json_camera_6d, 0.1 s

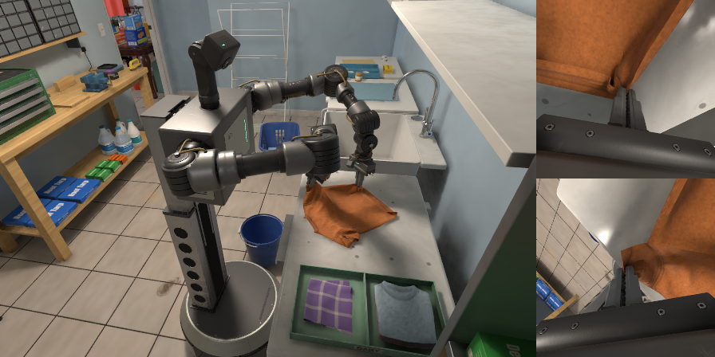R 175 18 1306, -13 57 81, 70 63 -34, 3. L 390 17 1357, 5 81 58, -47 -50 73, 2. Base. Camera 1713, -4 -81 -58
{"right": {"position": [0.175, 0.018, 1.306], "rotation": [0.702, -0.524, 0.483, 0.701, 0.629, -0.335], "gripper": 0.003}, "left": {"position": [0.390, 0.017, 1.357], "rotation": [-0.882, 0.307, -0.358, -0.470, -0.499, 0.729], "gripper": 0.002}, "base": [0.000, 0.000, 0.000]}

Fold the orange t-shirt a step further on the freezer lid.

{"right": {"position": [0.170, 0.025, 1.325], "rotation": [0.721, -0.511, 0.468, 0.681, 0.648, -0.341], "gripper": 0.005}, "left": {"position": [0.389, 0.019, 1.362], "rotation": [-0.882, 0.307, -0.358, -0.470, -0.499, 0.728], "gripper": 0.000}, "base": [0.000, 0.000, 0.000]}
